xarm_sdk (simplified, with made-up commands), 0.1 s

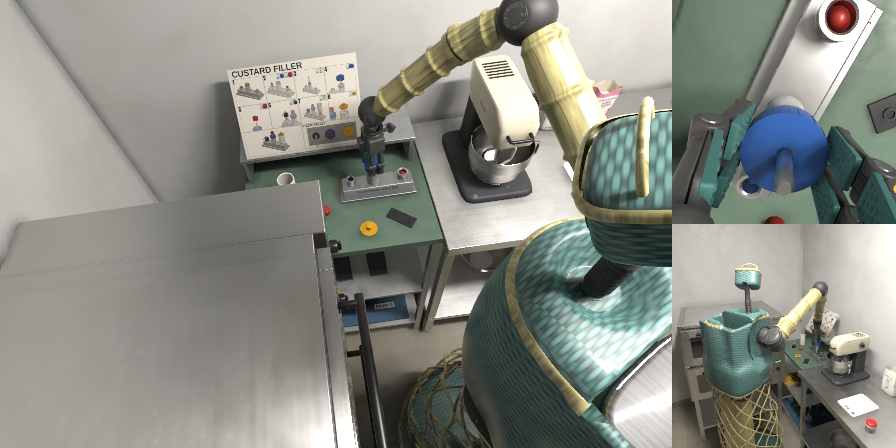R 788 -107 135, 0 0 -100, -95 31 0, 55. Base. Camera 18 475 1213, 49 -26 -83, -57 -82 -8
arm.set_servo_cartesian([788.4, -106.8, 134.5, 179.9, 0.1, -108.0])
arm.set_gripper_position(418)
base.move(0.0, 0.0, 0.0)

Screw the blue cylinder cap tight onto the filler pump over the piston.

arm.set_servo_cartesian([789.5, -106.6, 135.2, 179.9, 0.1, -108.0])
arm.set_gripper_position(549)
base.move(-0.2, 0.0, 0.0)
